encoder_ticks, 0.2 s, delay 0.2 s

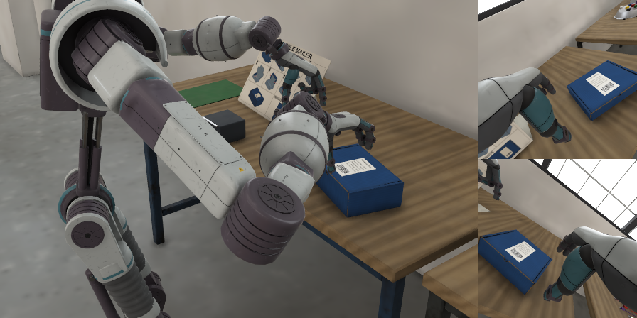R joints 54 58 -64 130 17 -57 60, 601 -133 1019, 32 11 -94, 89 30 34, 100, tips 21 -2 153, 30 118 155, 6 118 155. L joints 42 57 -37 121 47 -69 46, 617 233 1021, -1 -17 -99, -99 10 -1, 68, tips 22 3 153, 22 -118 155, 9 -54 93. Torso joints 557. Base. Camera -28 -1406 1741, 22 86 -47, 97 -26 -2
2659,2708,1320,3525,2236,1396,2732,100,21,-2,153,30,118,155,6,118,155,2522,2692,1624,3422,2580,1257,2570,68,22,3,153,22,-118,155,9,-54,93,557,0,0,2048

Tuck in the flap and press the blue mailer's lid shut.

done
